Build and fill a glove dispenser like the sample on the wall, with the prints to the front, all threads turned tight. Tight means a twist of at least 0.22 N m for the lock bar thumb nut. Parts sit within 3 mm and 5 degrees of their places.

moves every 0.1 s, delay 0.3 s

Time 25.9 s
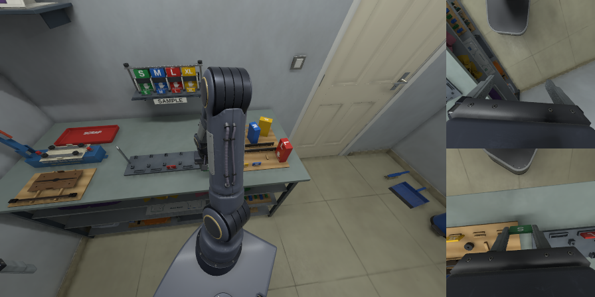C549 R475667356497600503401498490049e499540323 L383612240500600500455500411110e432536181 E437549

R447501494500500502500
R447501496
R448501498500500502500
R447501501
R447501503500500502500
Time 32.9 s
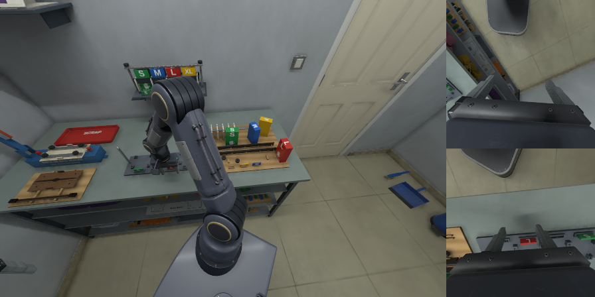C549 R440665351499600503401500489064e482543323 L384612240500600500455500411110e433536181 E437549

R553502504
R552501506
R552501507
R551501509
R552501512
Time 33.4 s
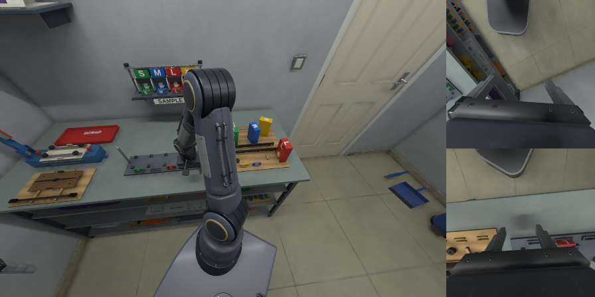C549 R469667352499600503401499489064e499540322 L384612240500600500455500411110e432536181 E437549

R551501513
R551501515
R550501516
R550501518
R549501519
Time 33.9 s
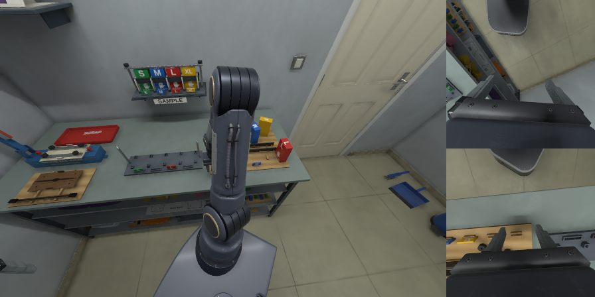C549 R497667358499600503401499490064e509540322 L383612240500600500455500411110e432536181 E437549

R547502520
R542503519
R533505515501500500500
R524505511
R513504506
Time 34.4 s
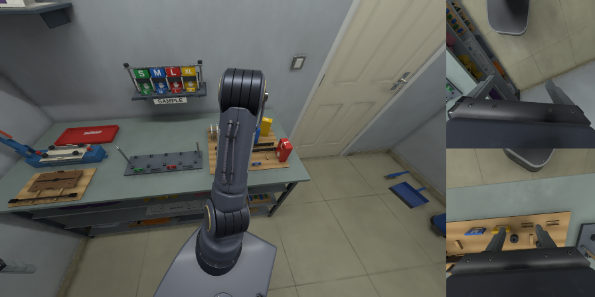C549 R523669369499600502401500490064e512544328 L383612240500600500455500411110e432536181 E437549

R506503502
hold
hold
hold
hold
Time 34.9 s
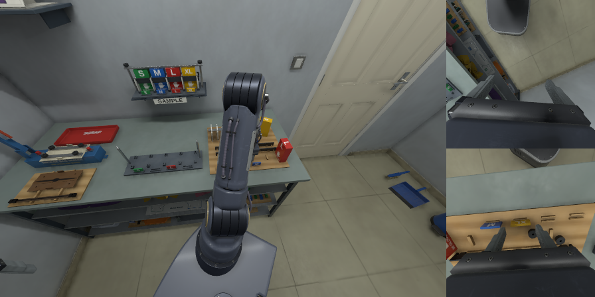C549 R532671373499600503401499490064e514547333 L383612240500600500455500411110e432536181 E437549

hold
R499500498
hold
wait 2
R501503499
R500508498
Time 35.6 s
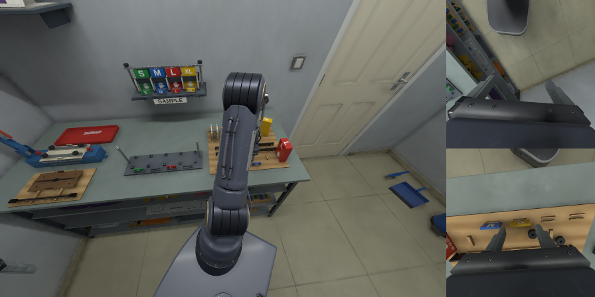C549 R531671373499600503401500490064e514547332 L383612240500600500455500411110e432536181 E437549

R500513498500499499500
R500515498500499499460
R500513499500500500460
R501508499501500500460
R501504499
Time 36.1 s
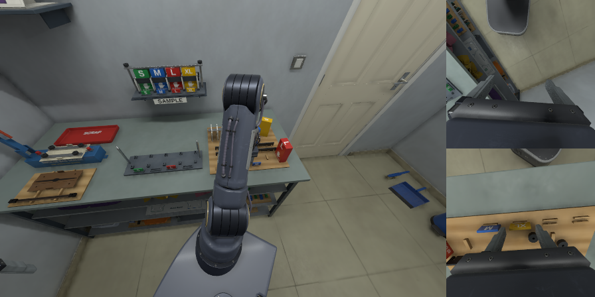C549 R531677372500600503401500489064e514550336 L383612240500600500455500411110e432536181 E437549

R500500499500500500460
R500500499500500500490
R501500499500500500490
R501500499500500500490
hold
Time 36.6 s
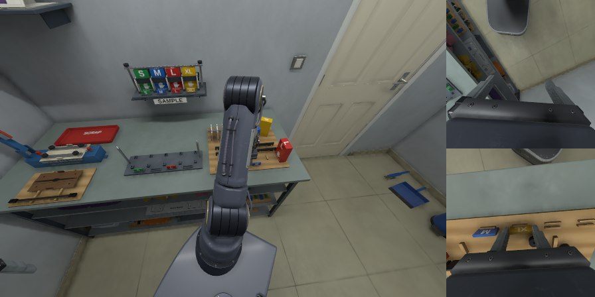C549 R531679372500600504401500489049e514551338 L383612240500600500455500411110e432536181 E437549

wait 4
R500495499
R499488499
R496481499
R491477498
R480479498500500501500
R469483498
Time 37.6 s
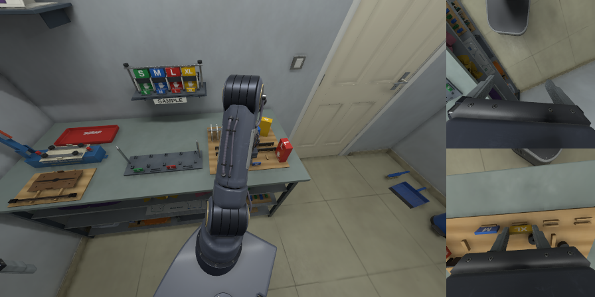C549 R530674372500600504401501489049e513548334 L383612240500600500455500411110e432536181 E437549

R461492498499500502500
R455498499
R451501498500500502500
R450501498500500503500
R451501498500500503500
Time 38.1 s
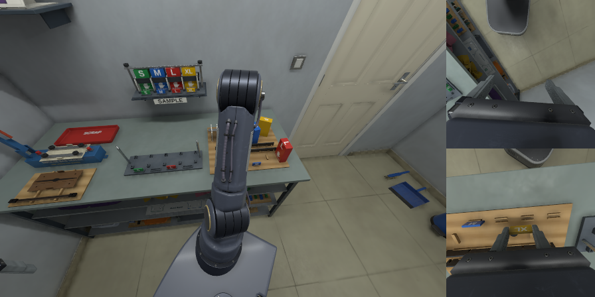C549 R512668372498600503401498489049e509543328 L383612240500600500455500411110e432536181 E437549

R451501498500500502500
R450501498500500502500
R451500498500500503500
R451500498
R452501498500500502500
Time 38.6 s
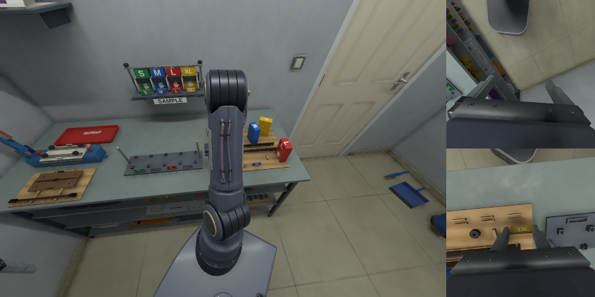C549 R485669372495600503401495489049e500544330 L383612240500600500455500411110e432536181 E437549

R452502498500500502500
R454502498500500503500
R462503498
R472504498
R482505499500500501500
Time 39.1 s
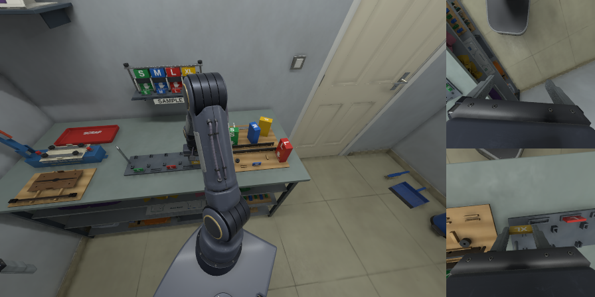C549 R459670371491600502401491489049e488547332 L384612240500600500455500411110e433536181 E437549

R492504499
R498502499
hold
hold
hold
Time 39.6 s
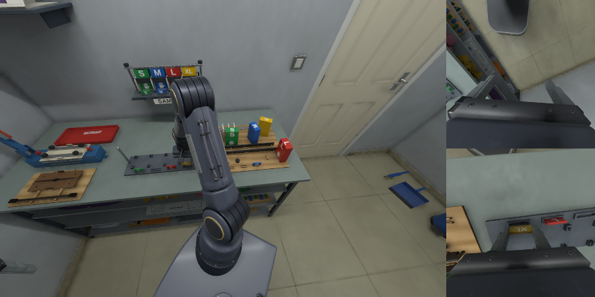C549 R450672371490599502401490489049e483550333 L384612240500600500455500411110e433536181 E437549

hold
hold
R501499500
hold
R501499499
R501499499
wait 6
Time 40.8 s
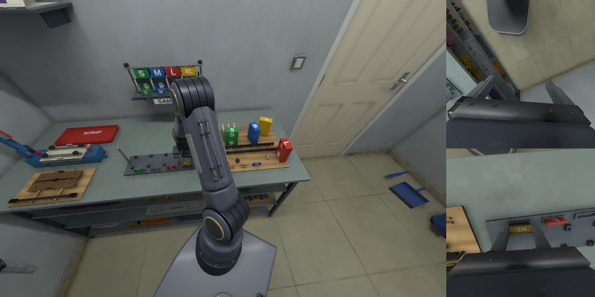C549 R450672371490599502401490489049e483550333 L384612240500600500455500411110e433536181 E437549

R501504499500499501500
R500508498
R501507499
R501504500501500500500
R503502500
R504501499
R503501499500500497500
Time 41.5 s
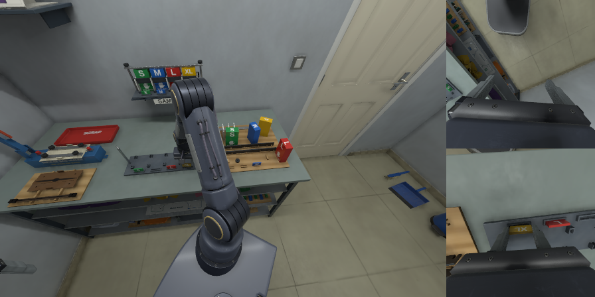C549 R450675371489599502401489489049e482551335 L384612240500600500455500411110e433536181 E437549

R501501499501500494500
R500503499501500493500
R500503499501500494500
R500502500501500496500
R499501500
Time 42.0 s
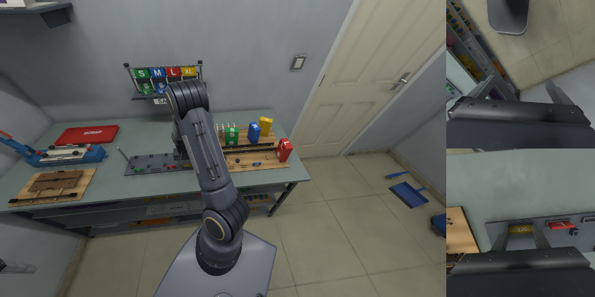C549 R451677371496600503401496488049e477552334 L384612240500600500455500411110e433536181 E437549

hold
R500500499
hold
hold
R500500499500500501510
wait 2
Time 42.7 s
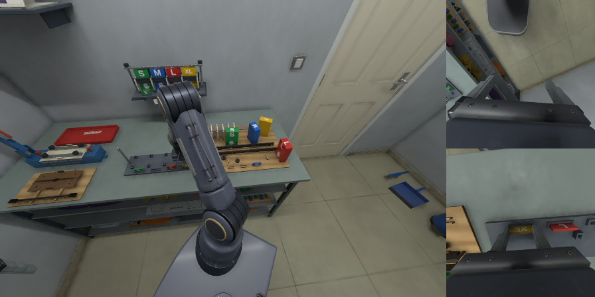C549 R450677371500600504401500488049e474553333 L384612240500600500455500411110e433536181 E437549

hold
hold
hold
R501496499
R501490499
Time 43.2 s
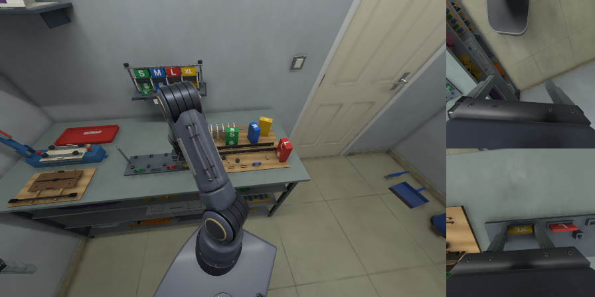C549 R450678371499600504401500488059e474553333 L384612240500600500455500411110e433536181 E437549

R503484499
R508478500
R518476500500500500505
R529481501
R540489501
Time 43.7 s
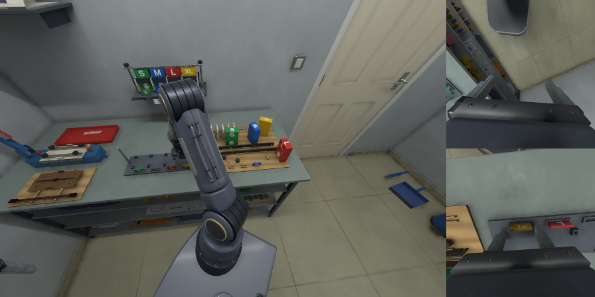C549 R452671371499600504401500488059e478549330 L384612240500600500455500411110e433536181 E437549

R548496501
R553499502
R555501502
R553501501
R554501501
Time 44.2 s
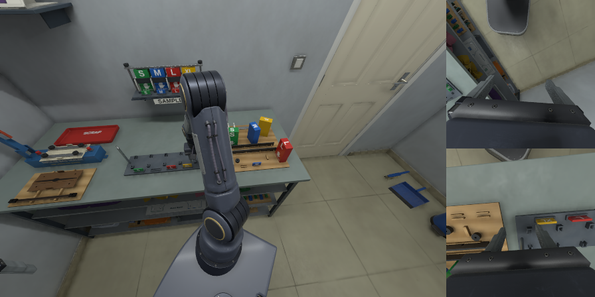C549 R474666372499600504401499488064e493544328 L384612240500600500455500411110e432536181 E437549

R553501501
R554501501
R552501502500501499500
R552501502
R553501501
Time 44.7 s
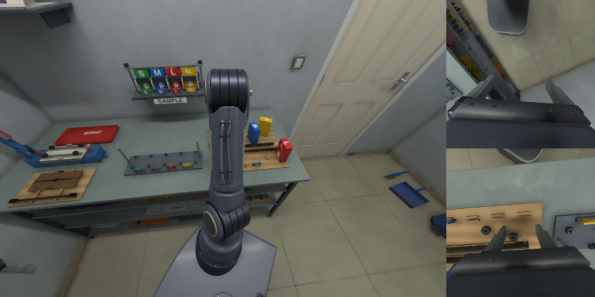C549 R503667373499600504401499489064e505543328 L383612240500600500455500411110e432536181 E437549

R555501501
R552501502
R553502501
R546503500
R538505500
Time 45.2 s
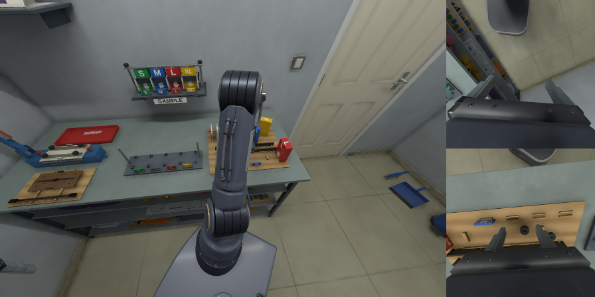C549 R532668374499600504401500490064e513545331 L383612240500600500455500411110e432536181 E437549

R527505500
R514504500
R506503500
hold
hold
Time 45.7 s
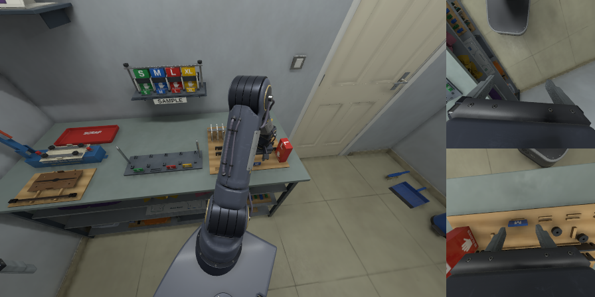C549 R549671374499600504401500489064e518550336 L383612240500600500455500411110e432536181 E437549

hold
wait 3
R499499498
hold
R500499499
hold
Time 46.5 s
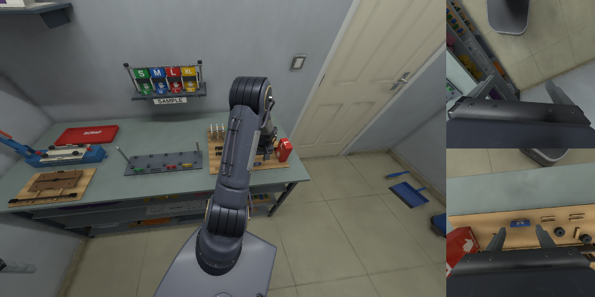C549 R549671374500600504401500489064e518550336 L383612240500600500455500411110e432536181 E437549

R501500499
R501504499
R501509499
R500513499499500500500
R500515499499500500460
R501513499500500500460
R501509499500500500460
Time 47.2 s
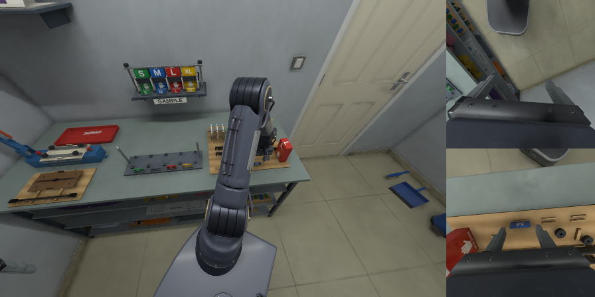C549 R550674374500600503401500489064e519553339 L383612240500600500455500411110e432536181 E437549

hold
R500500499501500500460
R500499499501500500490
R500499499500500500490
R500499499500500500490
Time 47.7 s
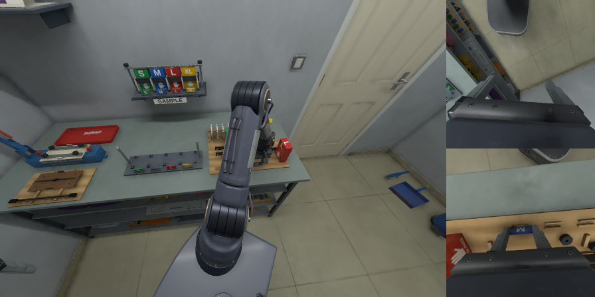C549 R550679375500600503401500489049e520555341 L383612240500600500455500411110e432536181 E437549

hold
hold
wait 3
R501494499
R500487499
R496478499
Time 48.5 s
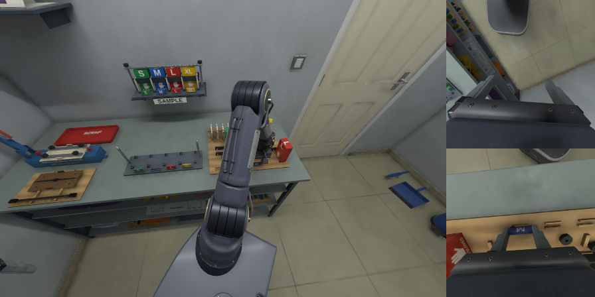C549 R550679375500600503401500489049e520555341 L383612240500600500455500411110e432536181 E437549

R490474498
R479475497
R468480497500500501500
R458489496
R451496496499500502500
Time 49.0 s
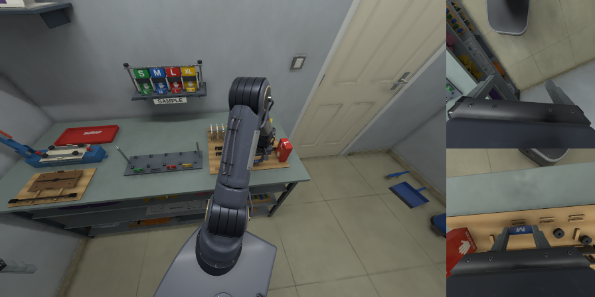C549 R546670374500600503401500489049e516548334 L383612240500600500455500411110e432536181 E437549

R446498496
R448499496500500501500
R447499496
R446499495500500502500
R447499496
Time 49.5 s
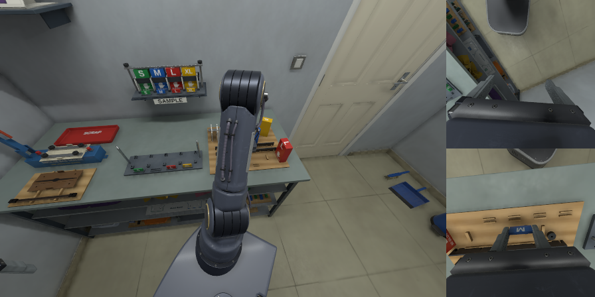C549 R521666373498600503401498489049e510543327 L383612240500600500455500411110e432536181 E437549

R448499496500500502500
R448499496
R447499496500500502500
R448499496
R447498495
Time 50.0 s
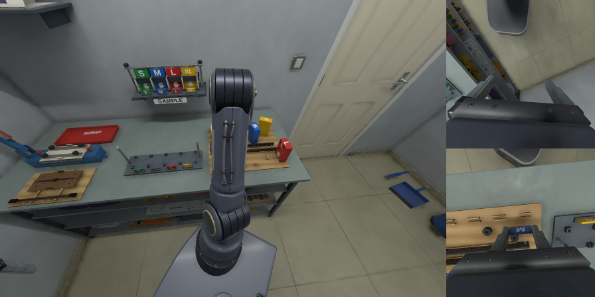C549 R492666371496600503401496489049e503542327 L383612240500600500455500411110e432536181 E437549

R447498495500500502500
R447499496
R448499496
R447499496500500502500
R447499496
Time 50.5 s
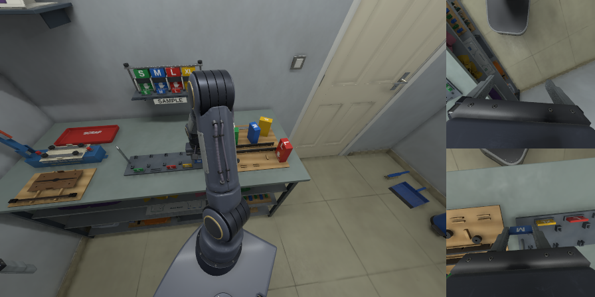C549 R463665369494600502401494489049e490544328 L383612240500600500455500411110e432536181 E437549

R448499496
R447499496500500502500
R448500496
R449504496
R452508496
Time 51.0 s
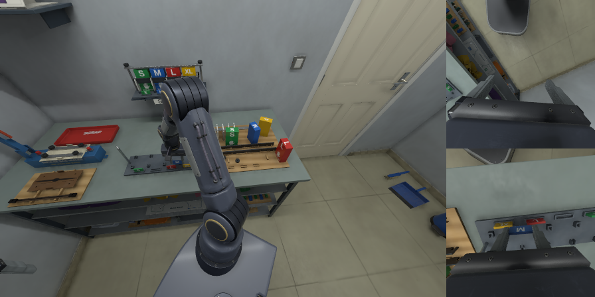C549 R434665368492600502401492489049e474550328 L384612240500600500455500411110e433536181 E437549

R461512497500500502500
R472513498
R484511498
R492508499
hold
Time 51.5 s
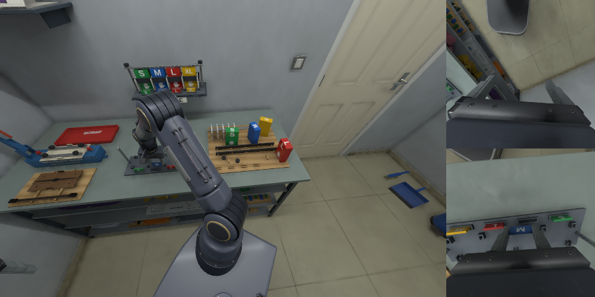C549 R409670366490599502401490490049e459559329 L384612240500600500455500411110e433536181 E437549

hold
hold
hold
hold
hold
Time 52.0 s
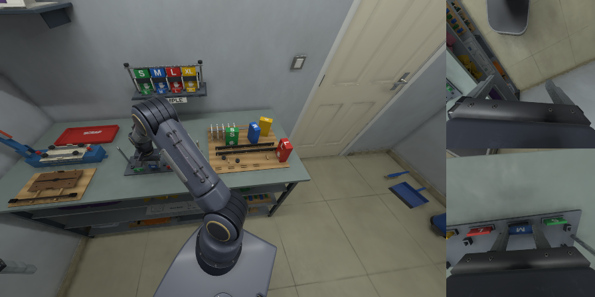C549 R405673366489599502401490489049e457561329 L384612240500600500455500411110e433536181 E437549

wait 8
R502504499501499500500
R502508499
R502507499
R502505499
R503502500
R504500500
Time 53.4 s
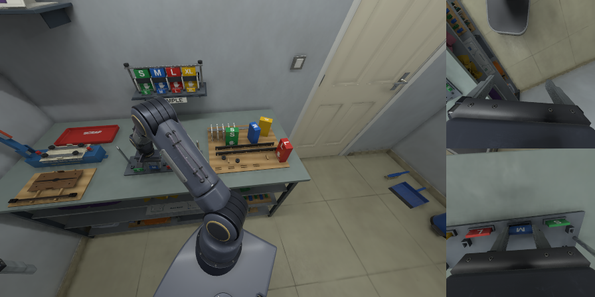C549 R405675366489599503401490488049e456562330 L384612240500600500455500411110e433536181 E437549

R503500500500500497500
R502501500501500494500
R501503500501500493500
R501504500501500493500
R501503500
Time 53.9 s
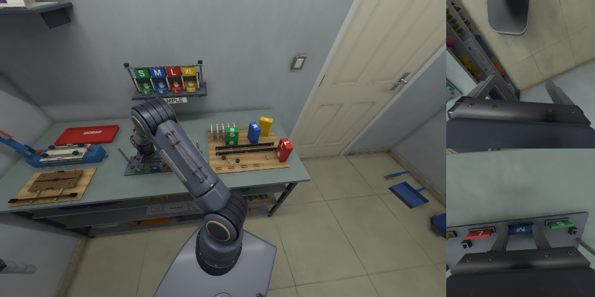C549 R406676366493600503401494489049e455563329 L384612240500600500455500411110e433536181 E437549

R501502500
hold
R501500500
hold
hold
R501500500500500500510
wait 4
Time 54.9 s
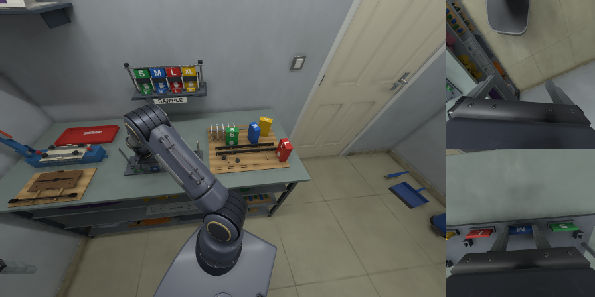C549 R406678366500600503401500489049e451566328 L384612240500600500455500411110e433536181 E437549

hold
R500496499
R500490499
R503483502501500500465
R508477506
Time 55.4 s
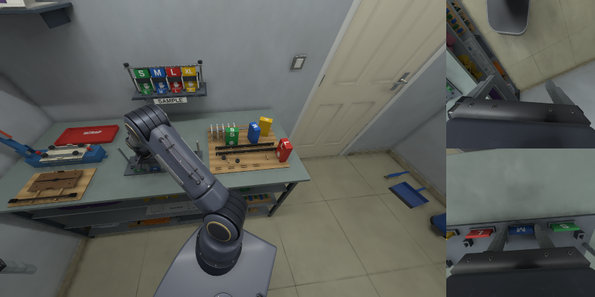C549 R406678366500600504401500489059e451566328 L384612240500600500455500411110e433536181 E437549

R516476512502500500500
R525478521503500501500
R532484527503500501500
R537490532504500500500
R540493534505500500500
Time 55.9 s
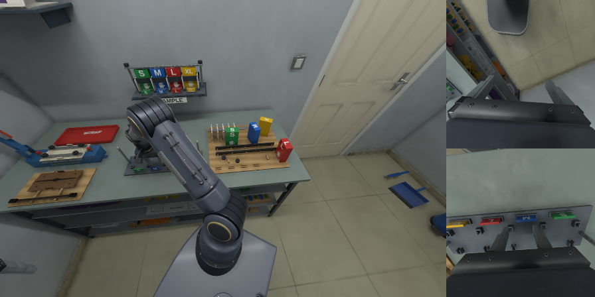C549 R412667372499600507401500489037e458559327 L384612240500600500455500411110e433536181 E437549

R542492535505500500500
R540492535505500501500
R541493535505500500500
R541493535505500500500
R540492535505500501500
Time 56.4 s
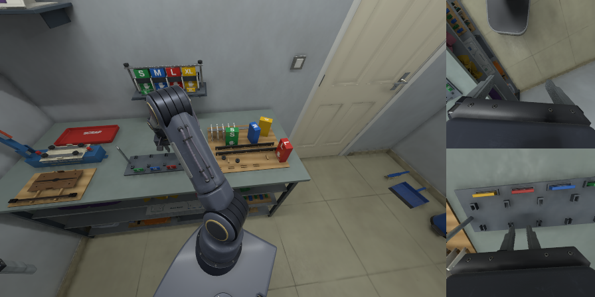C549 R433662390498599515401500489024e470554332 L384612240500600500455500411110e433536181 E437549

R540492534505501501500
R540492534504501500500
R540492535505500500500
R540492535505500501500
R540492534505500501500
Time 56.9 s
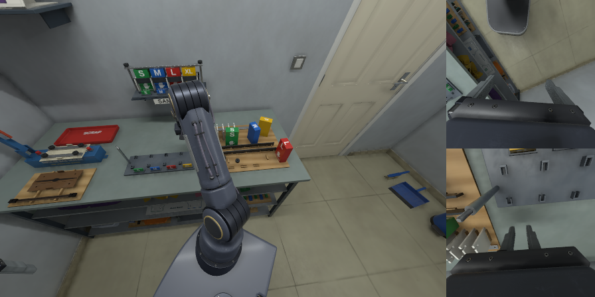C549 R455659410497597523401500489024e481554338 L384612240500600500455500411110e433536181 E437549

R540493533505500500500
R535495530504500500500
R528498524504500500500
R520501516
R512502508
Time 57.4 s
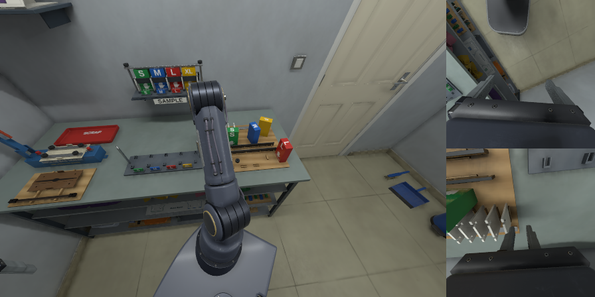C549 R476655428497595531401500489024e491558345 L384612240500600500455500411110e432536181 E437549

R505502503
R501500500501500500500
R500499499
hold
hold
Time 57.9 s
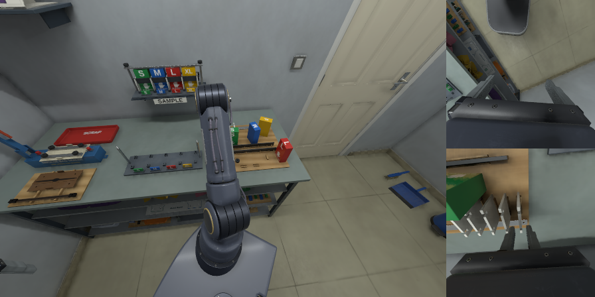C549 R482657434497594534401500489024e493560347 L384612240500600500455500411110e432536181 E437549

hold
hold
R500498498
hold
R500499498
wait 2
R501501499
R501505498
R501511498
R500516498500501501500
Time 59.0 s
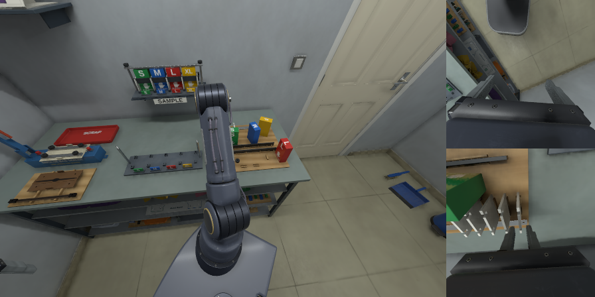C549 R482657433497594534401500489024e493560347 L384612240500600500455500411110e432536181 E437549

R501517499
R501514499500500500476
R501510498
R500505498
R500501499
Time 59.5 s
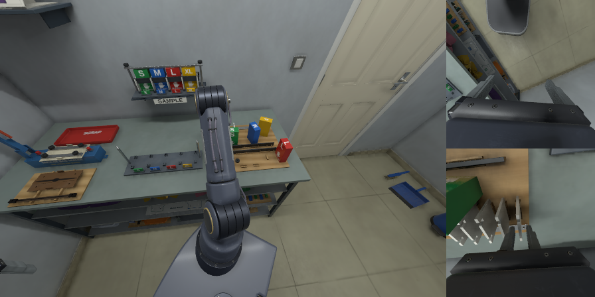C549 R482664433496594534401500490024e493564350 L384612240500600500455500411110e432536181 E437549

hold
hold
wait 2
R500494499
R500487498
R498476498
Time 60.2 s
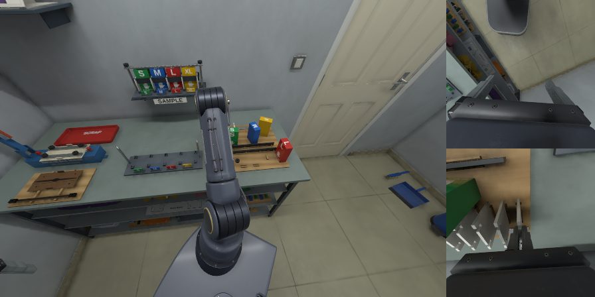C549 R482667433497594534401500490005e492565351 L384612240500600500455500411110e432536181 E437549

R495469496
R488471491
R479476486501500500500
R469486480
R462495476501500500500
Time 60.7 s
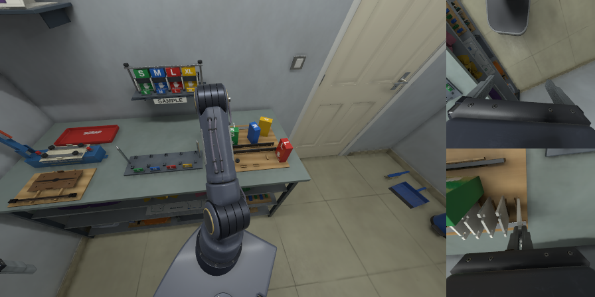C549 R479655431496594534401500490005e492558346 L383612239500600500455500411110e432536181 E437549

R458500474502500500500
R457501474
R456501473
R456501473501500501500
R456501473
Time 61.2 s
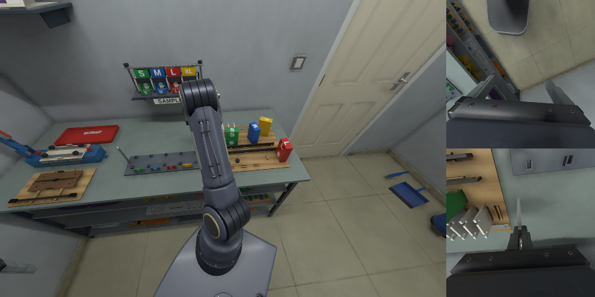C549 R459652419496593536401500490005e483553337 L384612240500600500455500411110e432536181 E437549

R455502472501500500500
R456502472502500500500
R456501473
R456501473501499500500
R457501474501499500500
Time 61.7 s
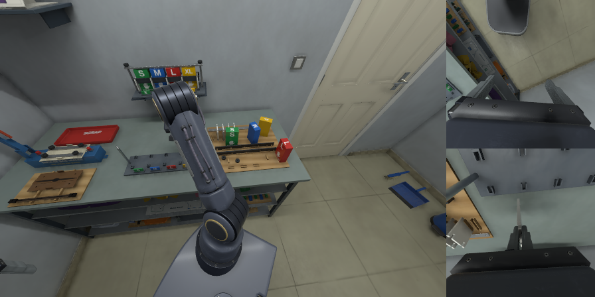C549 R434654405496592538401500490005e469552329 L384612240500600500455500411110e433536181 E437549

R456501474502500501500
R457501474
R457502473501500500500
R460503475501500500500
R467504479
